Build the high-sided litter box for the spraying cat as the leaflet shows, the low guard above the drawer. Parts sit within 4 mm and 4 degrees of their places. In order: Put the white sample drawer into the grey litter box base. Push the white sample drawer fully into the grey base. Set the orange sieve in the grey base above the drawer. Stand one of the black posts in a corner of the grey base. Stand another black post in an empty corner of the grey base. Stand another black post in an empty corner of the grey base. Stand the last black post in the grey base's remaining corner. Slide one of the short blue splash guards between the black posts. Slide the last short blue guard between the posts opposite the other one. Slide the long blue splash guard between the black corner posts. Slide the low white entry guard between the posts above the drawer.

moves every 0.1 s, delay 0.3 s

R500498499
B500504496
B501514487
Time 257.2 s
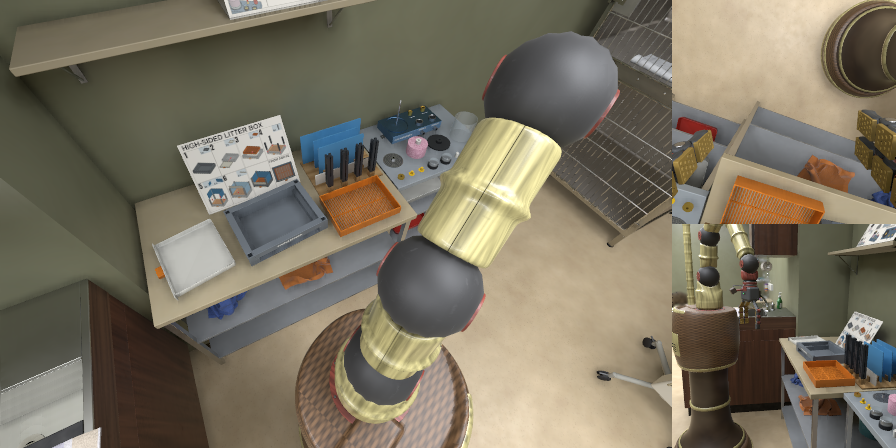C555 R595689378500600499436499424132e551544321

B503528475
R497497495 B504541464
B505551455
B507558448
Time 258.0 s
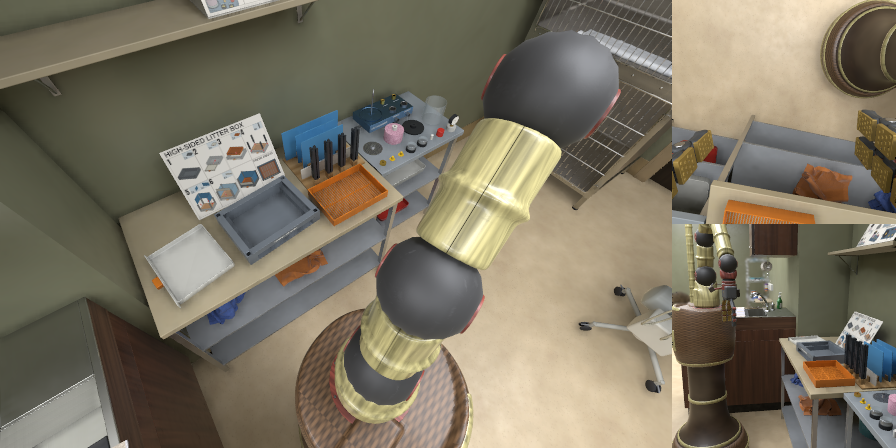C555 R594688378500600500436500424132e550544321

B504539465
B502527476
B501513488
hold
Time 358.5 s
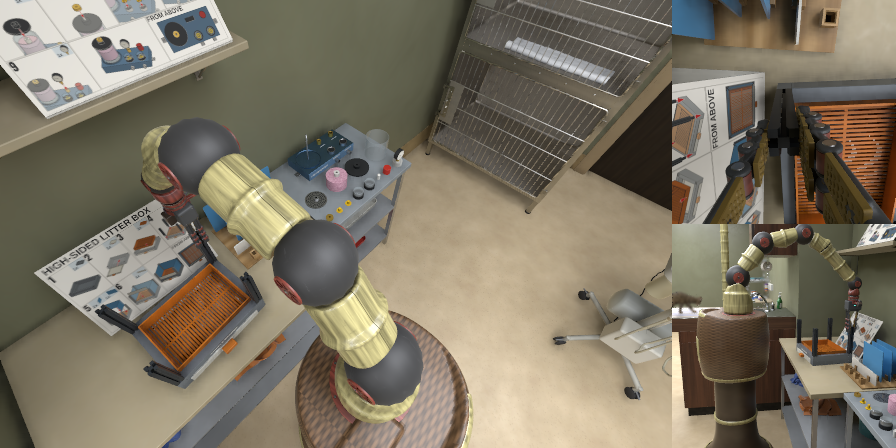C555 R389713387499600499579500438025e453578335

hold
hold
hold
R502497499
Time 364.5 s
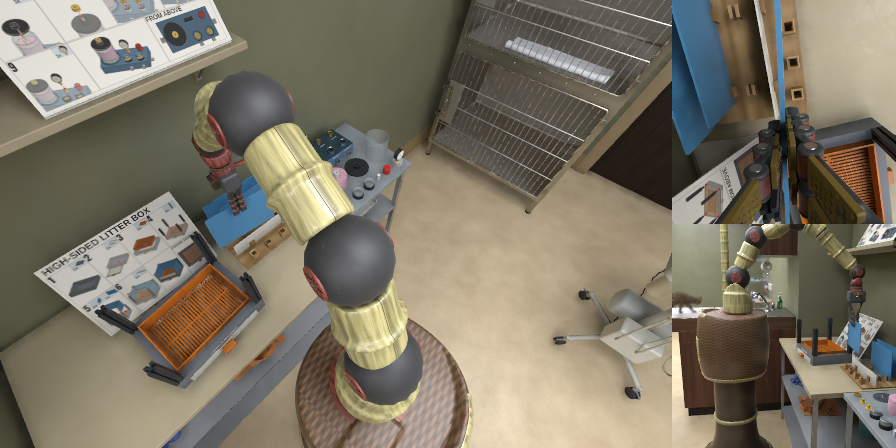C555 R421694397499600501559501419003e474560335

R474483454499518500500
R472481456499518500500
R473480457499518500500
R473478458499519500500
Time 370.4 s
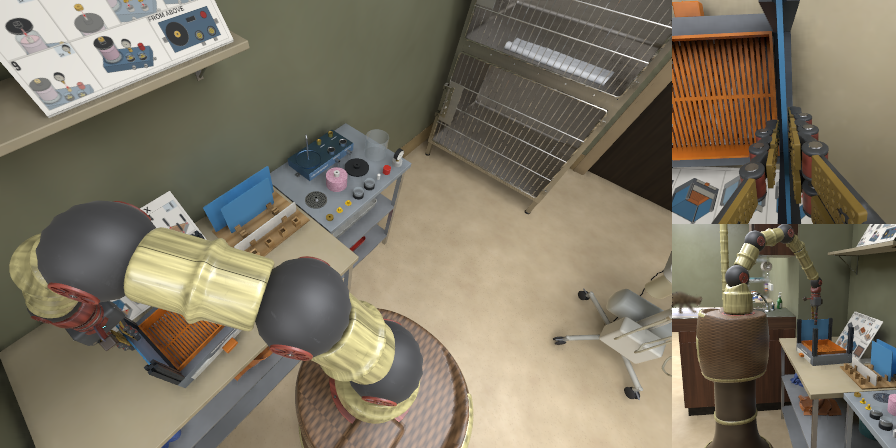C555 R364716309500600500438500421016e438573294

R502488500
R501478500
R501470501
R503467503
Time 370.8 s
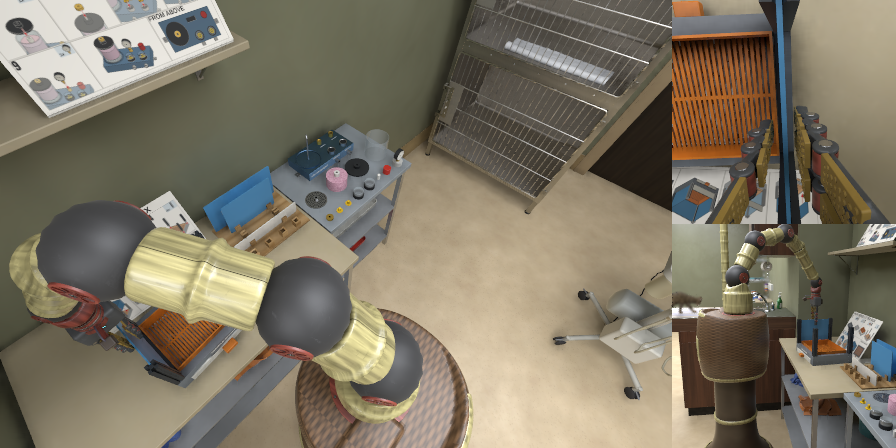C555 R364714309500600500438500421021e439572294

R507474514500496500500
R511483527500492500500
R515489540500489499500
R516488547500487500500
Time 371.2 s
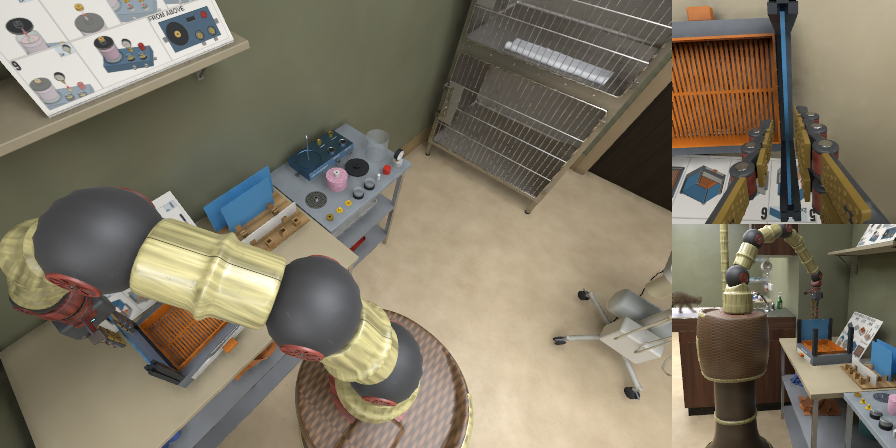C555 R365702313500600501441500419021e444565295

R519489550500486500500
R520490550500486500500
R520491549501486500500
R519491549501486500500
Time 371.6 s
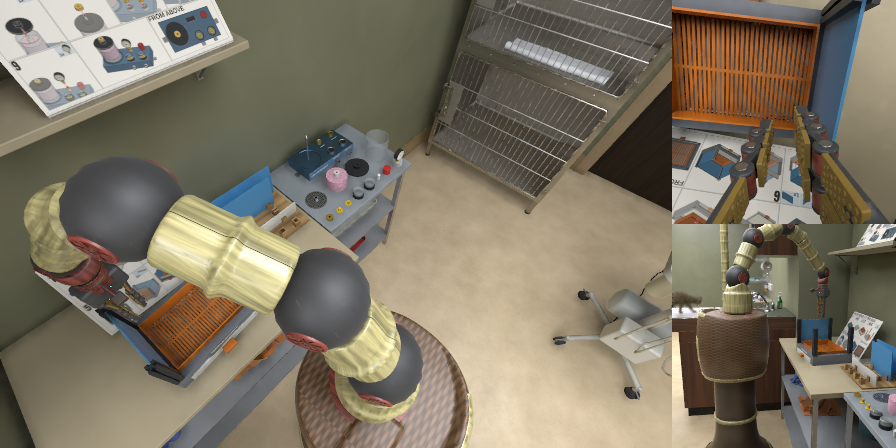C555 R372698332500600500458500409021e449562303

R519492550501485500500
R519494550501485500500
R520495550501485499500
R520496550501485499500
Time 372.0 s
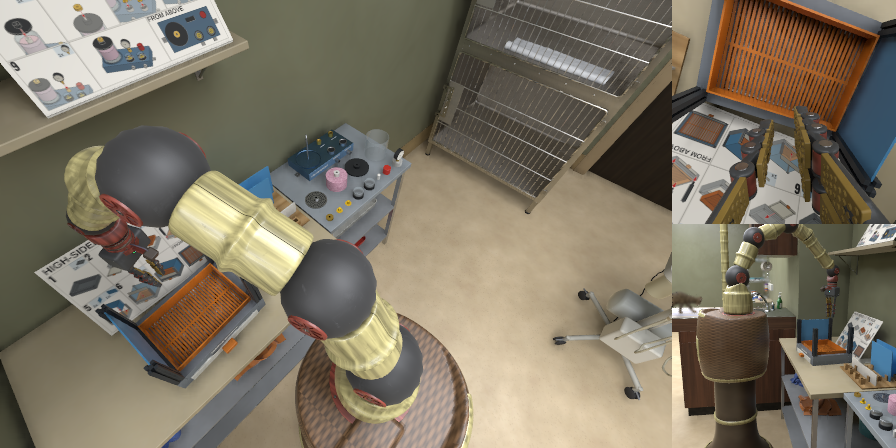C555 R379695351499600500476499403021e454561313

R520498550501485500500
R520500550501485500500
R521503549501485500500
R521505549501484500500
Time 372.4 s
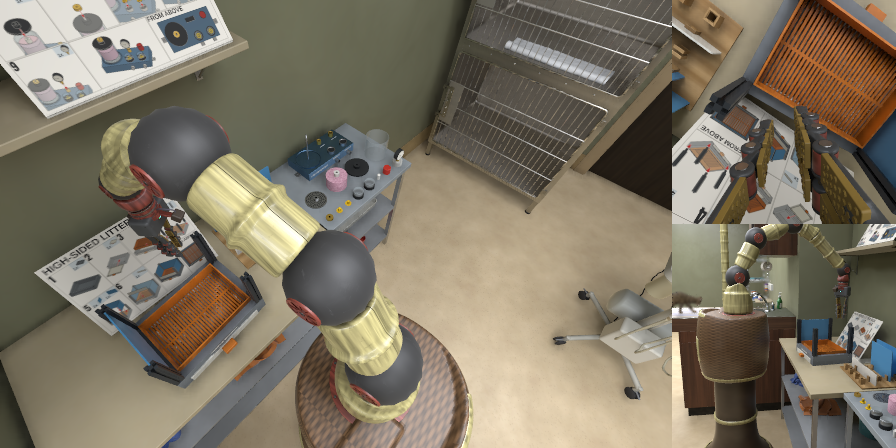C555 R387694372500600500498500400021e457563323

R521508549501484500500
R520510548501484500500
R520513547501484500500
R521515547501484500500
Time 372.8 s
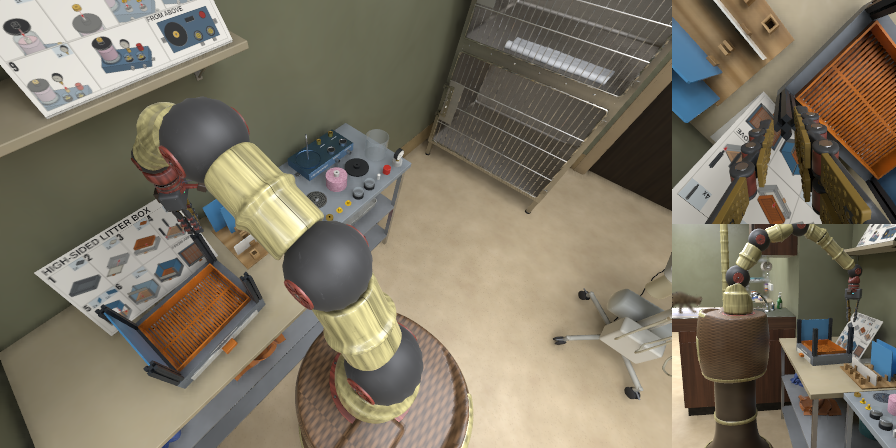C555 R396698396500600499525499403021e459569334

R521516546501485500500
R521515546501485500500
R521513546501485500500
R520511547501486501500
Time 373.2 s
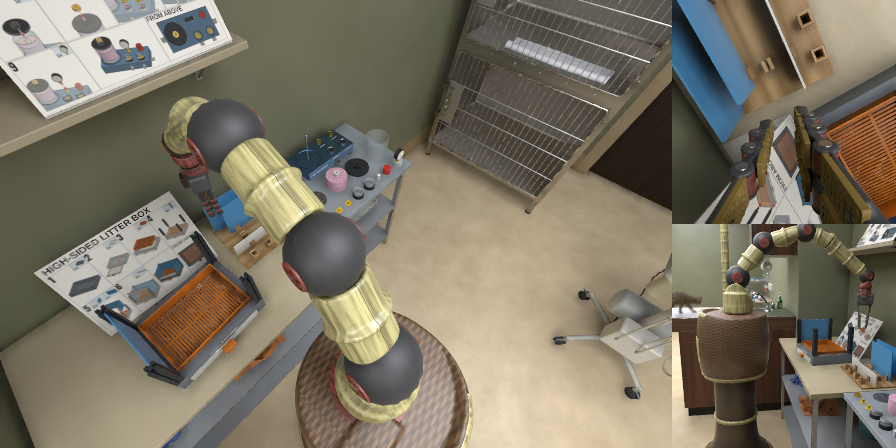C555 R403704414500600499544499410021e461578346

R518509545501486501500
R517509541501486500500
R513506531501489500500
R508504520501492500500
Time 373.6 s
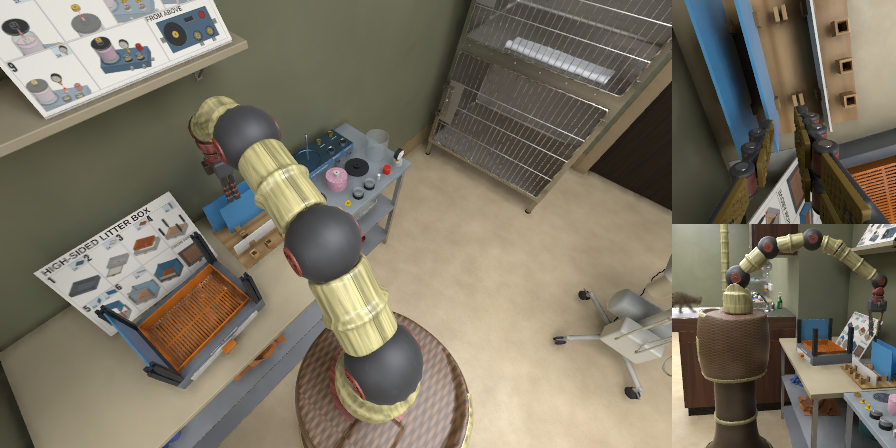C555 R412710434500600499563499422021e465590357

R503500508
R501498501
hold
R501498498501500500500
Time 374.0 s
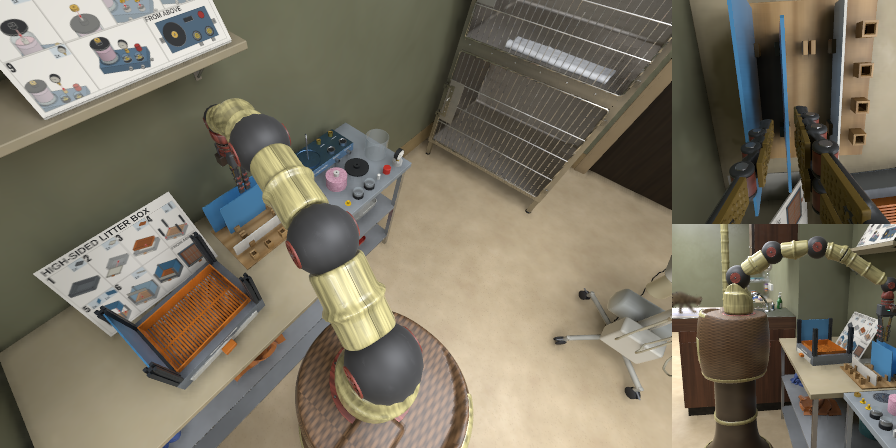C555 R415712443500600499572499431021e466597363

hold
hold
hold
hold
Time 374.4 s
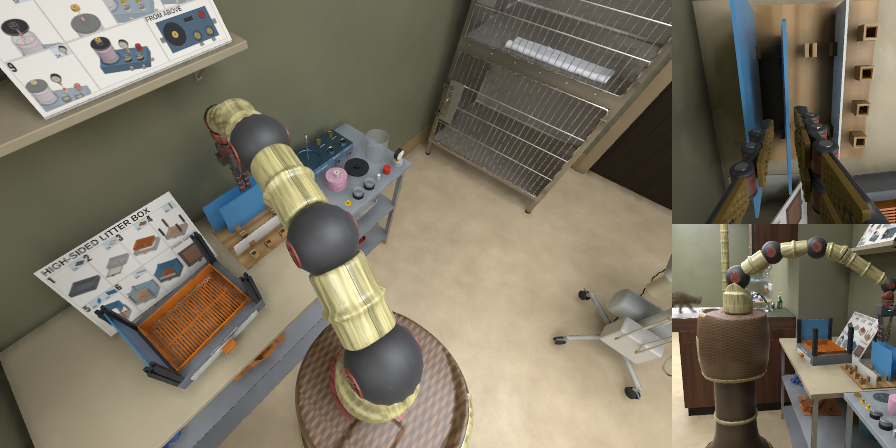C555 R415712444500600500572500431021e466597363

R499498497
R499497496
hold
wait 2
R500508498
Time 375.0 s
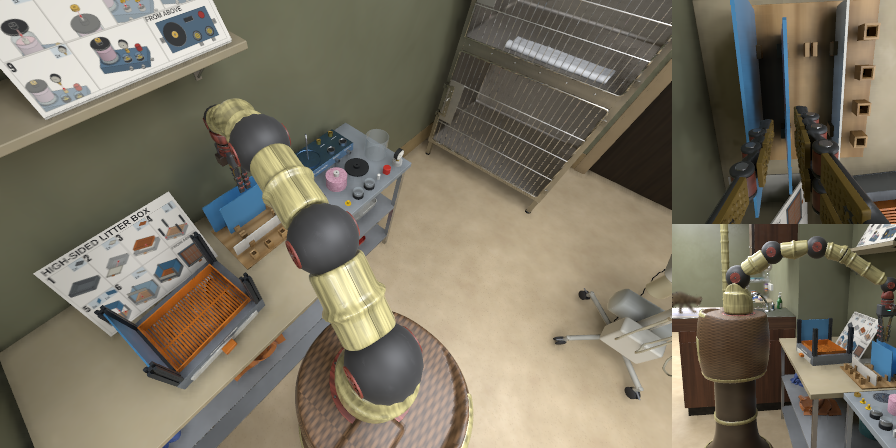C555 R415712443500600500572500431021e466596362

R500518497
R500527496
R499527498501500500479
R500525498
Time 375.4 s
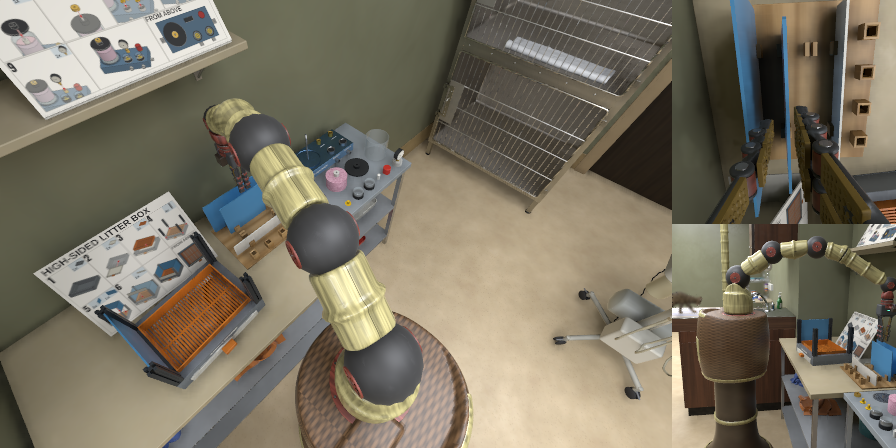C555 R415715443500600500572500431021e465599363

R501519498
R501509498
hold
hold
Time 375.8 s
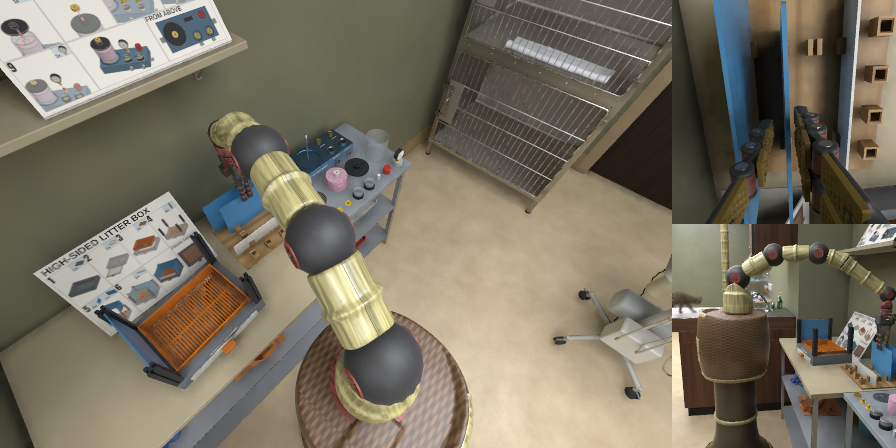C555 R415726443500600500572500431021e464606365

hold
hold
hold
hold
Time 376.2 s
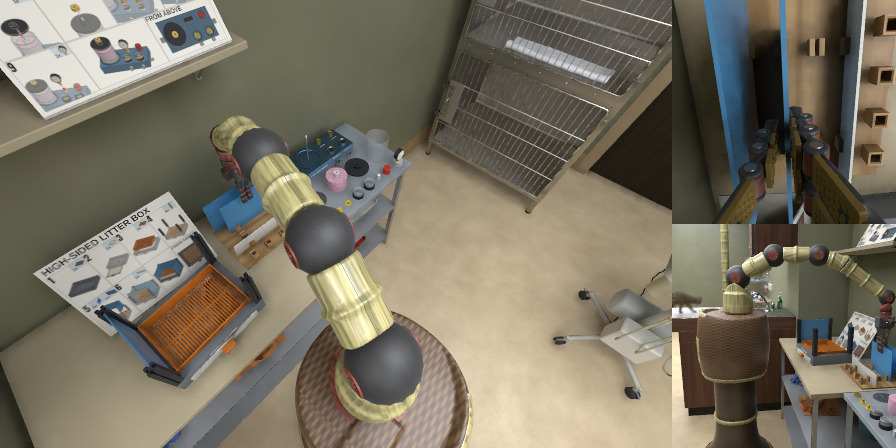C555 R415728443500600500572500431004e464606365

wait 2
R500497498
R500489498
R501479498
R503468495500503500500
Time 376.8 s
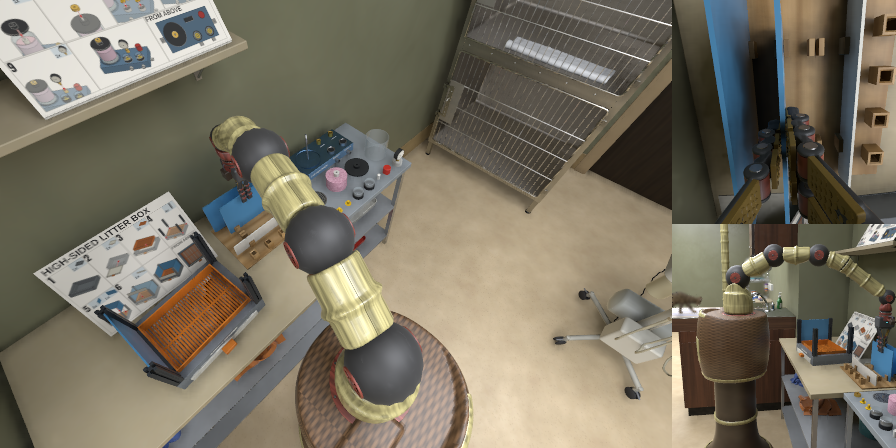C555 R415728443500600500572500431003e464606365

R506463490499507500500
R510462484500512500500
R513464478500516500500
R514465474499517500500
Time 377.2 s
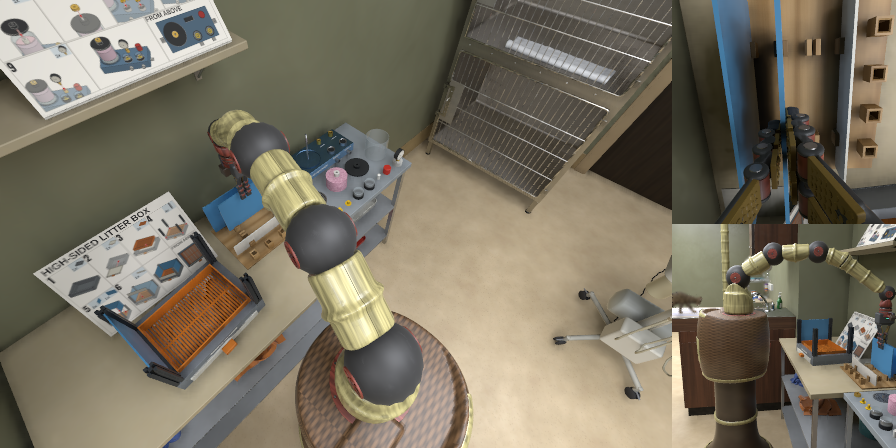C555 R416719441500600500570500428003e466597362

R514465474499518500500
R513468474499518499500
R512469473499518499500
R510471470499519499500
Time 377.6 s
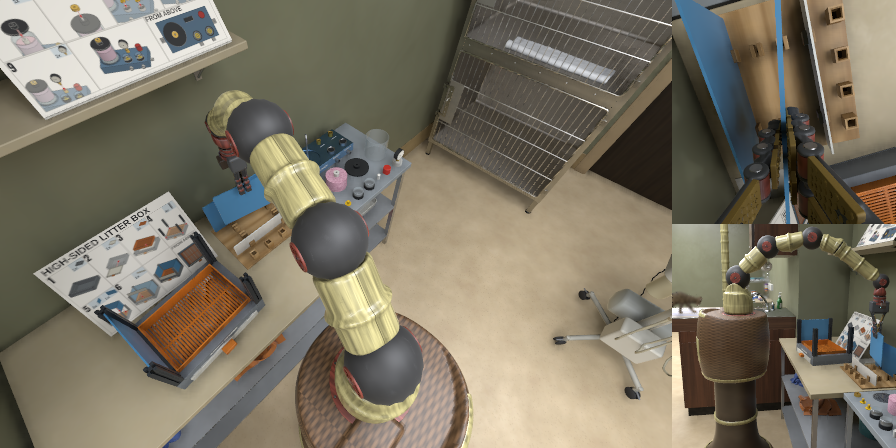C555 R422703431499600501548501412003e471579354

R507472468499519500500
R502474463499518500500
R498476459499518500500
R495474459499518499500
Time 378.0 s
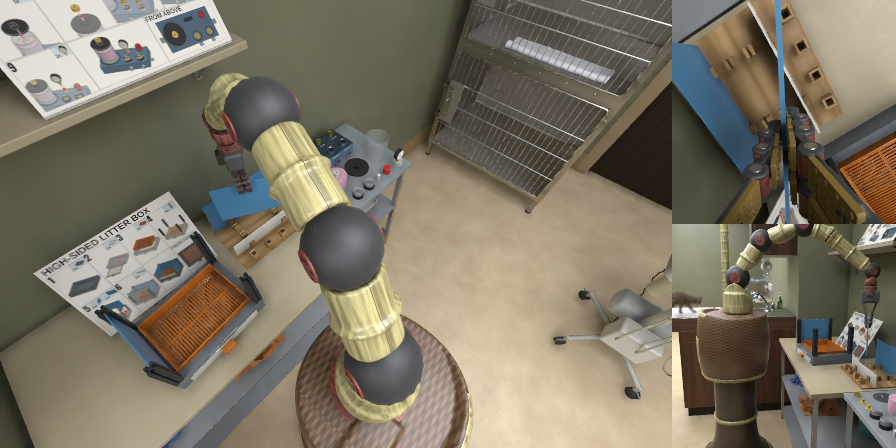C555 R426693421500600501526501403003e476566344

R495471460499518500500
R496470462499519500500
R497471464499519500500
R496472465499518500500
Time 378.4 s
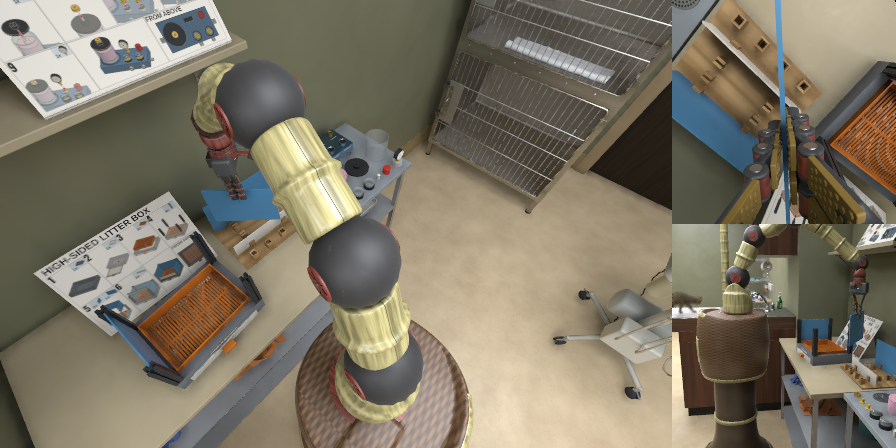C555 R425681403500600501495501400003e479554332

R494475465499518500500
R490481465499518500500
R485488465499518500500
R481496465499518500500
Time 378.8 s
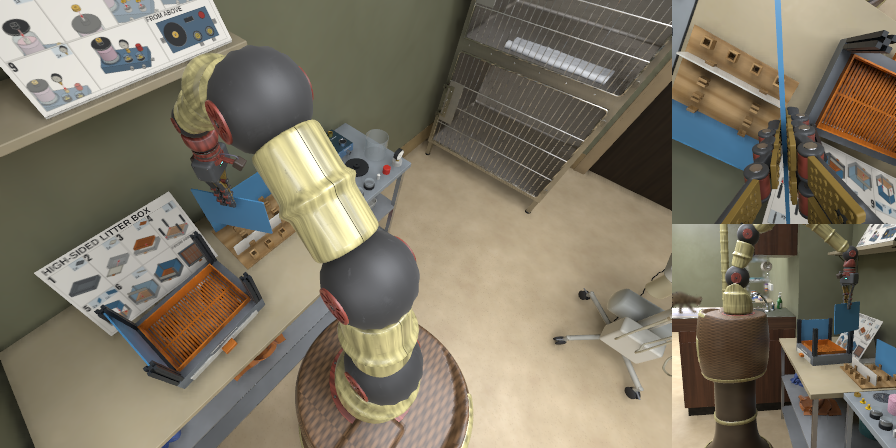C555 R422670388500600501468501405003e482546320

R479503468499516500500
R482505475499512501500
R488504483499508501500
R495501492
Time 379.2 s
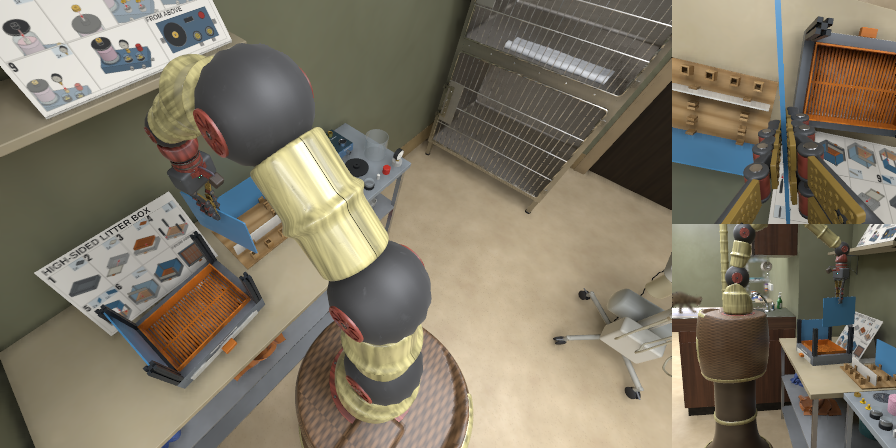C555 R416667376500600501447501415003e481544314

hold
hold
R502497500
hold
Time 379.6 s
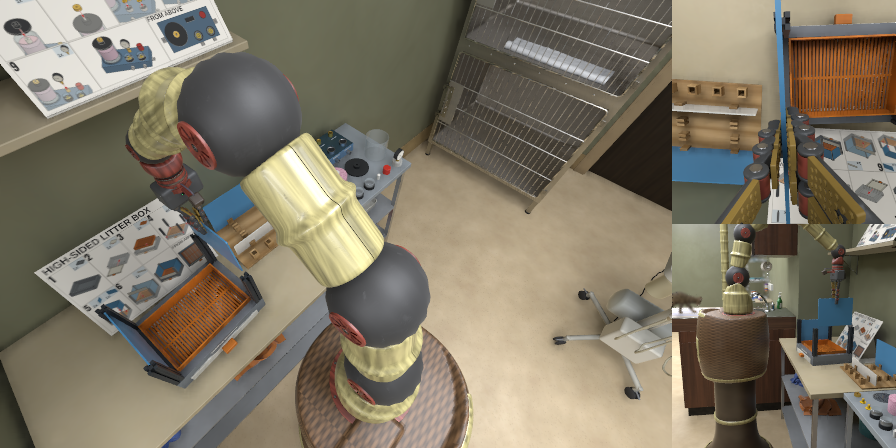C555 R411670370500600500439500421003e479544312

hold
R502498501500501500500
R503498502
R503498501500500500500
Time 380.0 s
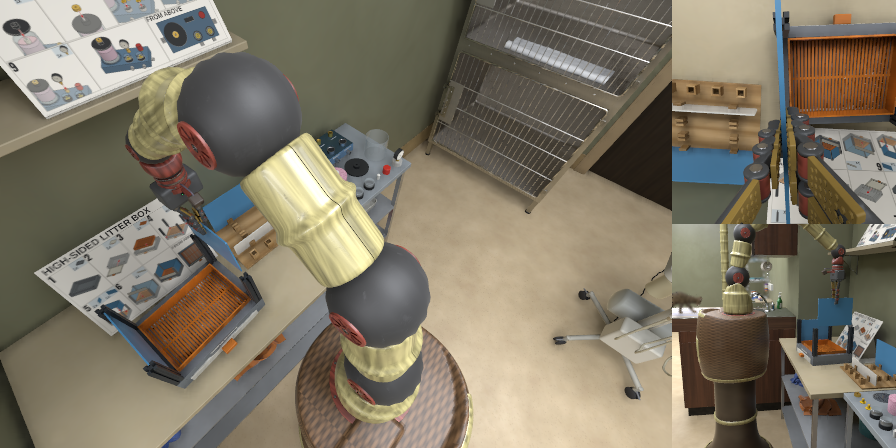C555 R411669370500600500439500421003e479544312

hold
hold
R501498500
R501500499
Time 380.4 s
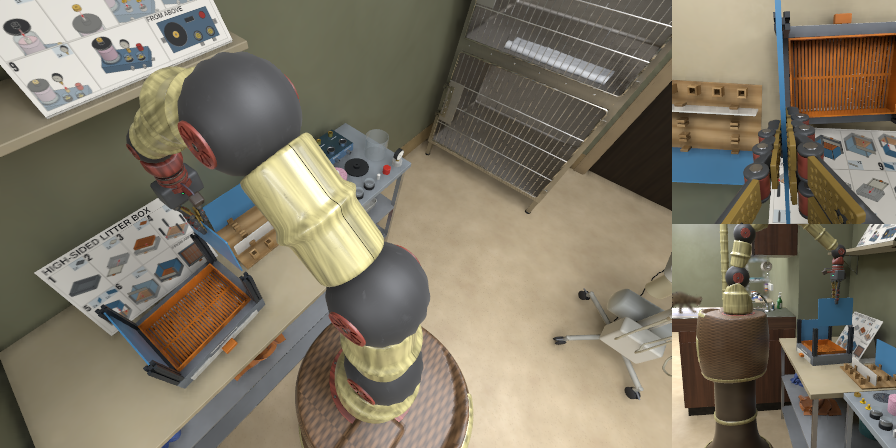C555 R411669370500600500438500421003e479544312

R502503498
R503506497499500501500
R503507498
R502508499
R502509500
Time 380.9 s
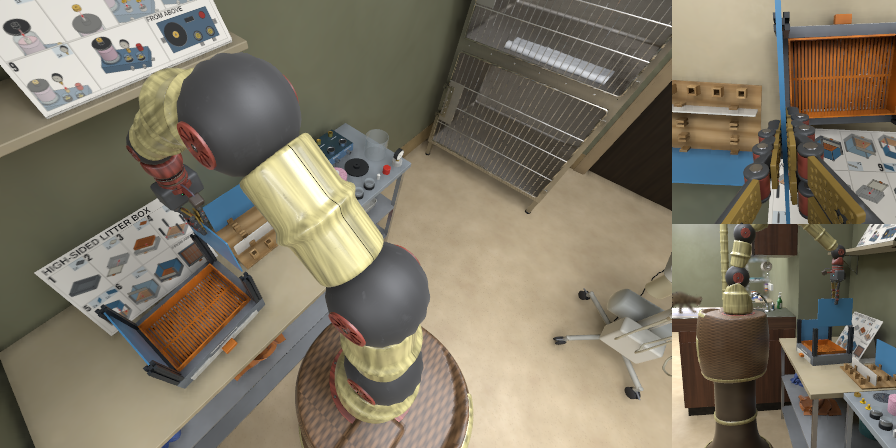C555 R411671369500600500438500421003e479545313

R501513500
R501520500
R502530500
R502538500
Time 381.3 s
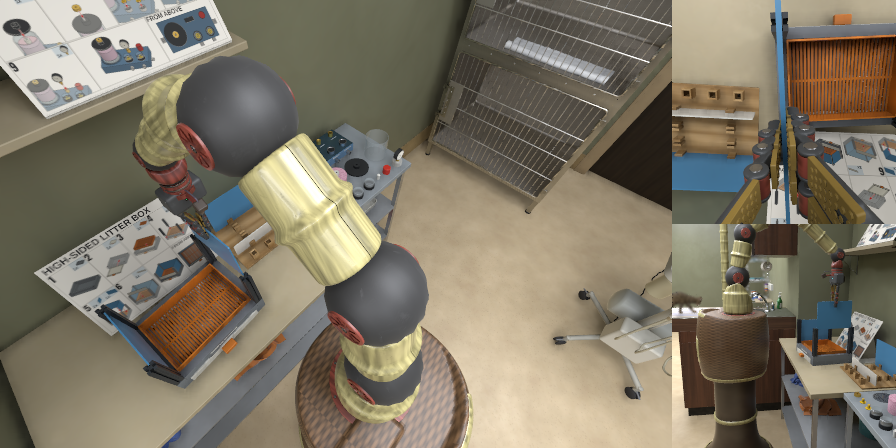C555 R412675369499600499438499421003e477546314

R502543500
R502544500
R502543499
R502541499
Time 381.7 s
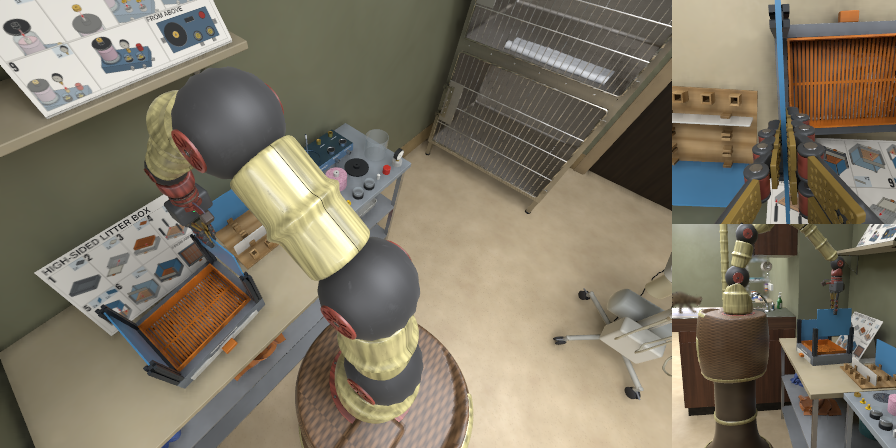C555 R412690369500600499438499421003e471553319

R502535499
R502525500
R501514500
hold
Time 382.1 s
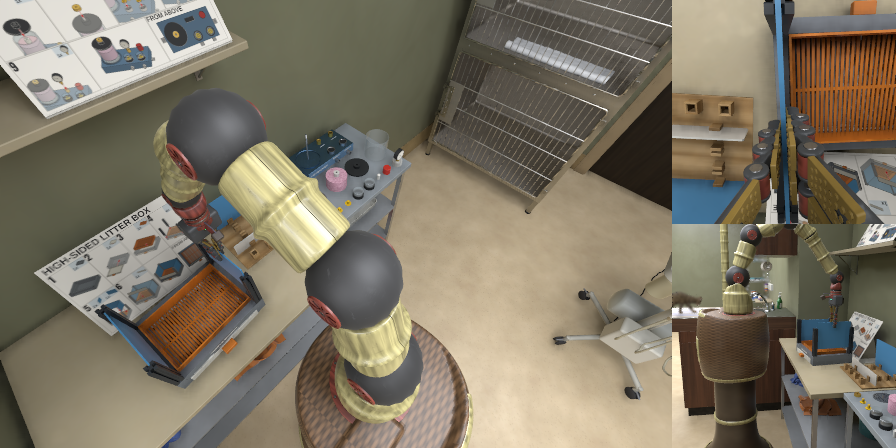C555 R412709369500600499438499421003e465562325

hold
hold
hold
R502500500500501500515
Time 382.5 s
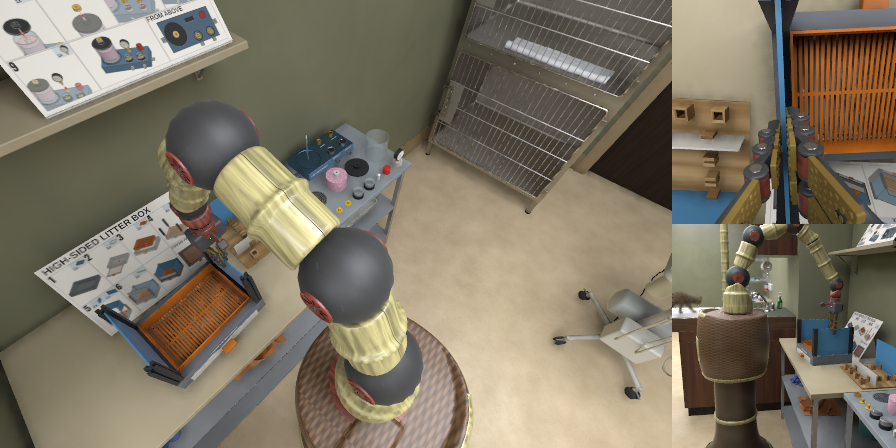C555 R412715369499600499438499421003e463565326

hold
R502500500
hold
hold
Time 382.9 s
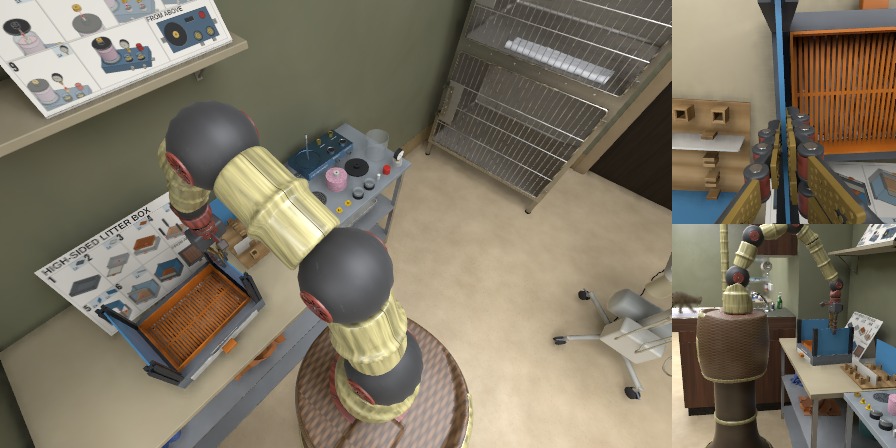C555 R412715369499600499438499422003e463565326

hold
R501498500
R501497500
R501488500
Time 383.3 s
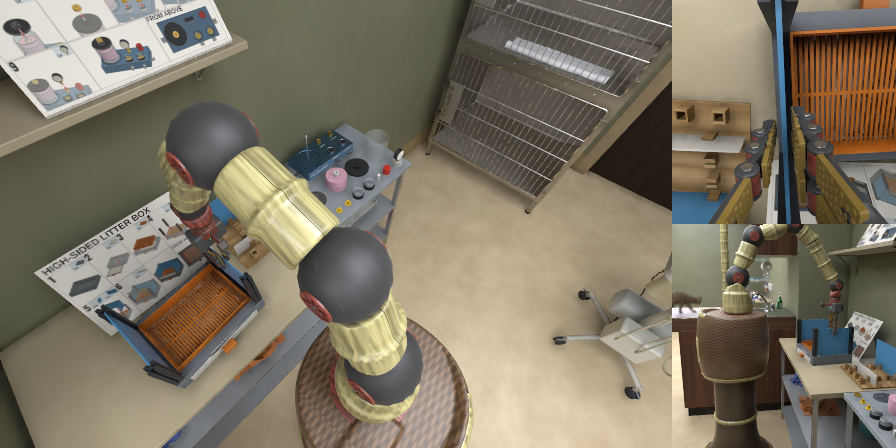C555 R412716369499600499438499422021e463565326

R501478500
R502469501500499500500
R502466504500497500500
R501471515500492500500
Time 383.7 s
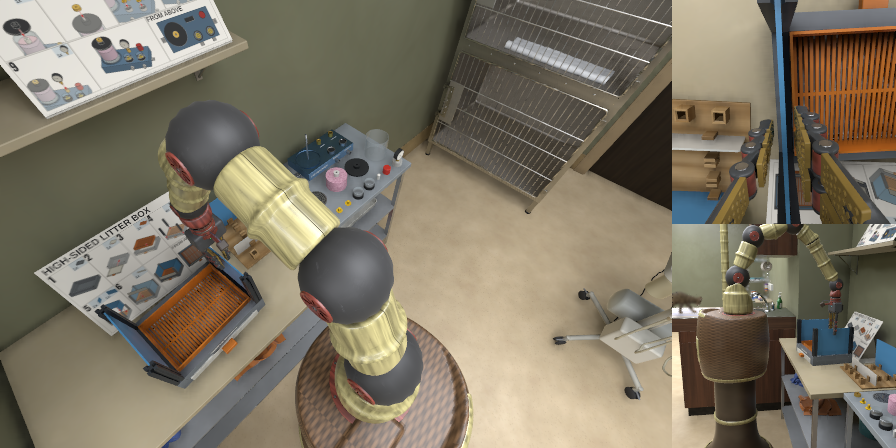C555 R412713369499600499438499422021e465562324

R501479526500487500500
R501485533500483500500
R501485536500481500500
R501485535501481500500
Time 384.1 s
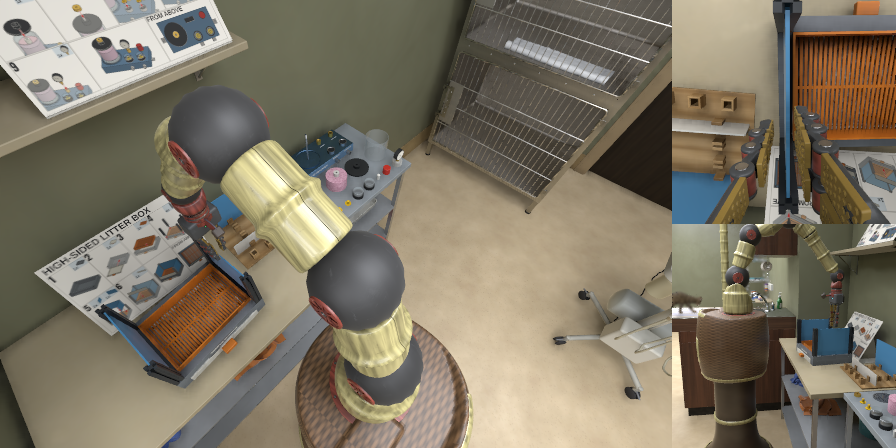C555 R411700373499600499445499417021e468558325

R501486534501481500500
R501488535501481500500
R500490536501481500500
R500493537501481500500
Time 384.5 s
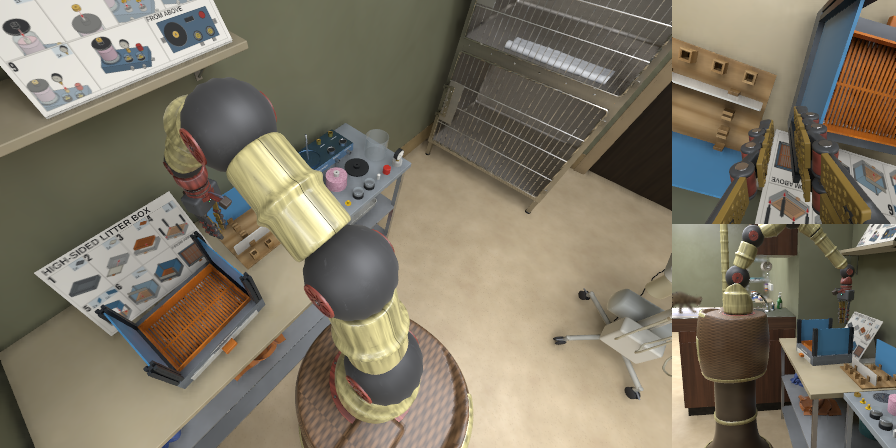C555 R411695388499600499470499405021e470560330

R499495537501481500500
R499499537501481500500
R498503537501481500500
R497510538501481500500
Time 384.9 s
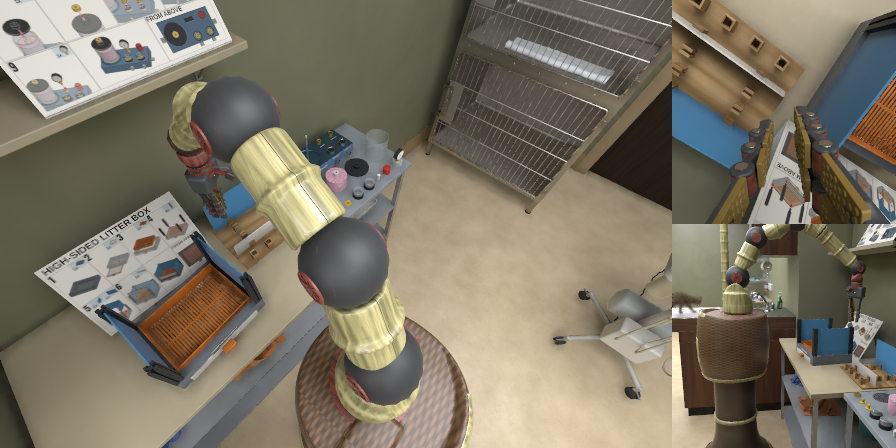C555 R411692404500600499498499400021e468565338

R496516540501481501500
R495523541501481501500
R495527541501481500500
R496527540501481500500
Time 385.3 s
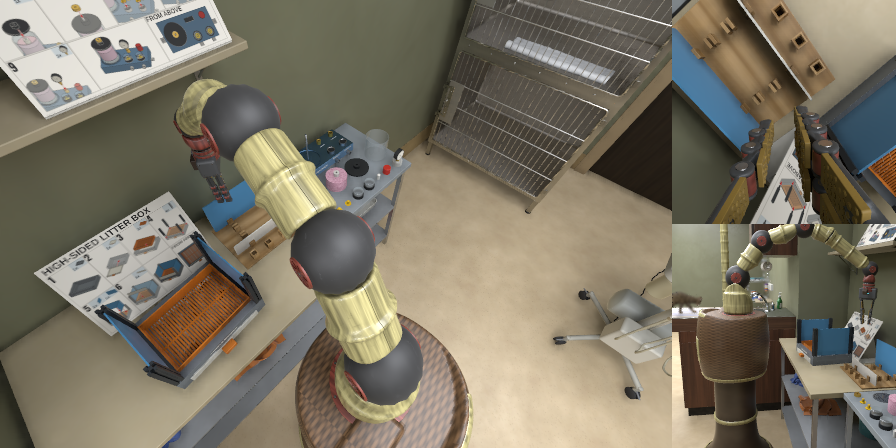C555 R409696422500600499530499405021e466577349

R496523539502481501500
R497516537502482501500
R498511532502483501500
R499507524501487501500
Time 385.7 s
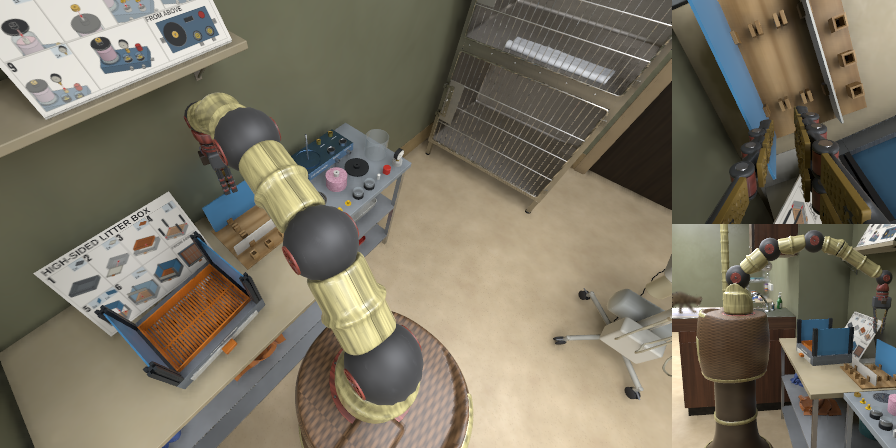C555 R408706438501600498553498415021e463596360

R500504515501491501500
R500500507
R500498500501499500500
hold
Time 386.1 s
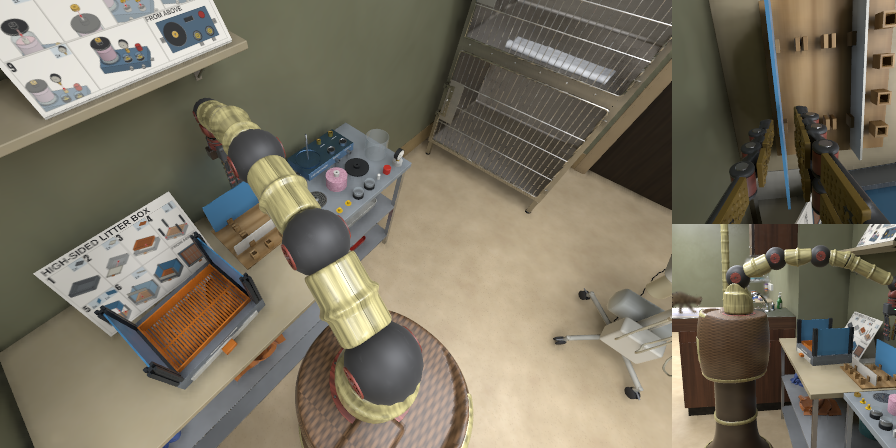C555 R407712451500600499570499429021e462611367

hold
hold
hold
hold
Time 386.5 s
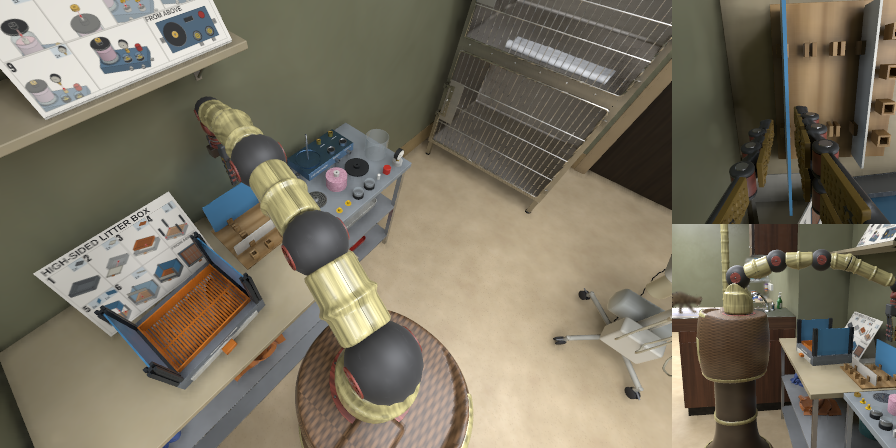C555 R407712452500600500572500431021e462612367

R500498497
hold
hold
hold
R500508496
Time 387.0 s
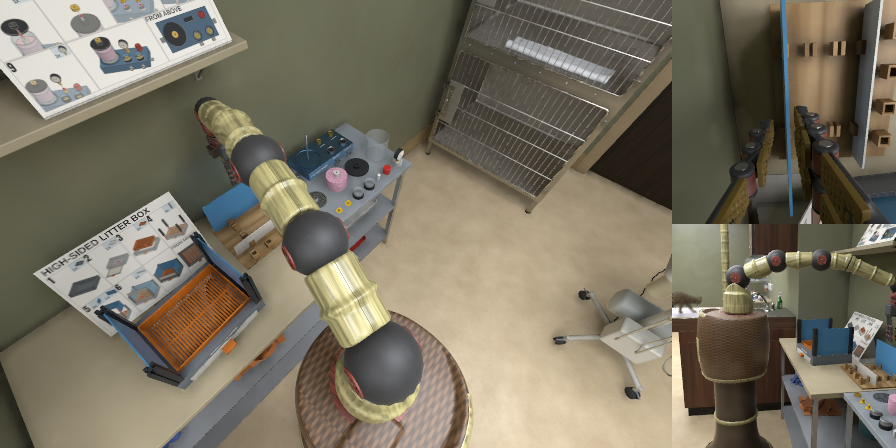C555 R406712452500600500572500430021e462612367

R500520495501500500500
R500533495
R500539497
R500543498
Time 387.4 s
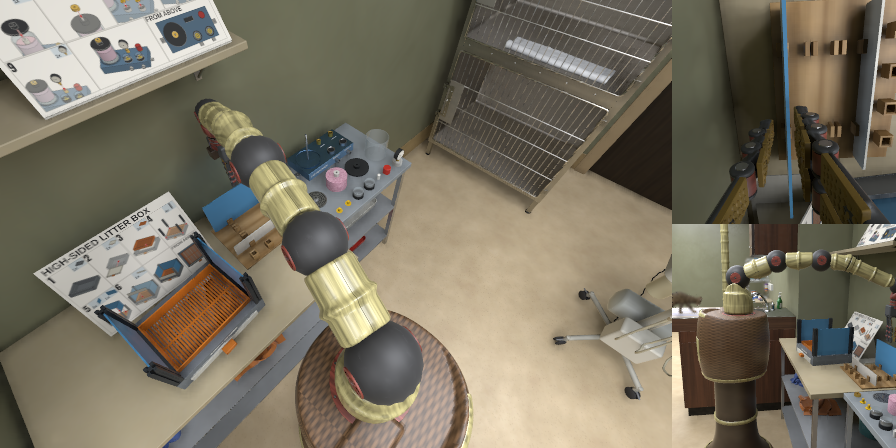C555 R406717452500600500572500430021e461614367

R501541498500500500479
R501532498
R501522497
R501510497
